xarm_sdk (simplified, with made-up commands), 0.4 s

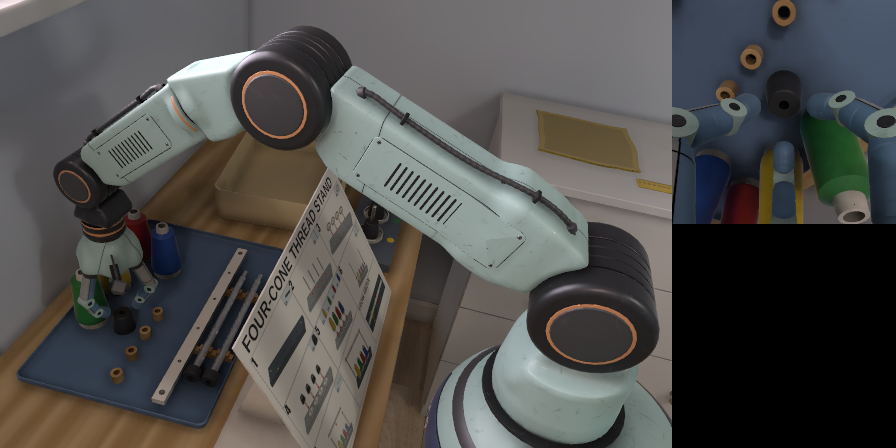R 618 -72 72, 1 -1 -100, 98 19 1, 40, tips 0 -28 147, 24 14 147, -24 14 146. Base. Camera 185 462 751, 13 -78 -61, -96 -24 10
arm.set_servo_cartesian([618.4, -72.4, 72.4, 179.3, 1.0, 100.8])
arm.set_gripper_position(240)
arm.move_thumb(0.0, -28.1, 146.6)
arm.move_index(24.3, 13.9, 146.7)
arm.move_middle(-24.4, 13.9, 146.5)
base.move(0.0, 0.0, 0.0)

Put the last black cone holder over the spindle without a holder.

arm.set_servo_cartesian([618.4, -72.4, 43.4, 179.3, 1.0, 100.7])
arm.move_thumb(0.0, -28.2, 147.2)
arm.move_index(24.6, 14.0, 146.8)
arm.move_middle(-24.6, 13.6, 147.0)
base.move(0.0, 0.1, 0.0)
